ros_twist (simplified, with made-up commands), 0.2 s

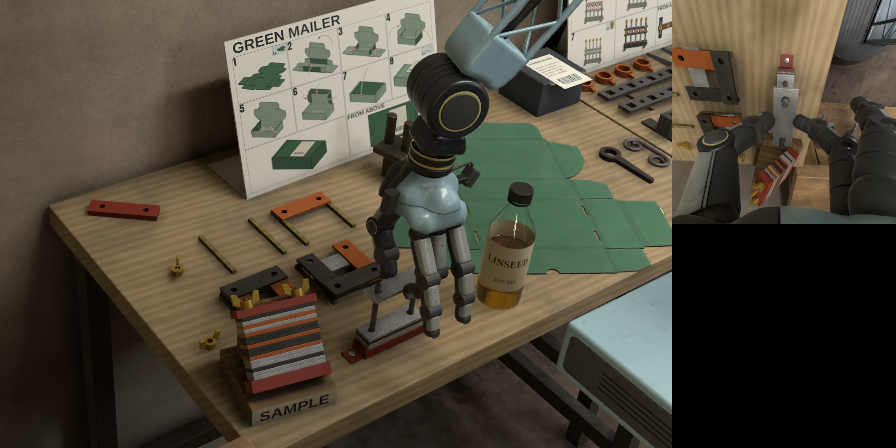R 413 287 117, 1 10 -99, -100 -3 -1, 23, tips 0 -25 175, 30 95 176, 0 22 177, -30 98 175. Base. Camera -395 1070 1030, 62 -51 -60, -58 -81 8

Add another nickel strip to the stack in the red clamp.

twist: {linear: {x: 0.003, y: 0.002, z: -0.161}, angular: {x: 0.00, y: 0.00, z: 0.00}}
gripper: {position: 0.009}
thumb: {thumb_x: 0.000, thumb_y: 0.000, thumb_z: 0.000}
index: {index_x: 0.000, index_y: 0.000, index_z: 0.000}
middle: {middle_x: 0.000, middle_y: 0.000, middle_z: 0.000}
ring: {ring_x: 0.000, ring_y: 0.000, ring_z: 0.000}
cmd_vel: {linear: {x: 0.000, y: 0.000}, angular: {z: 0.00}}
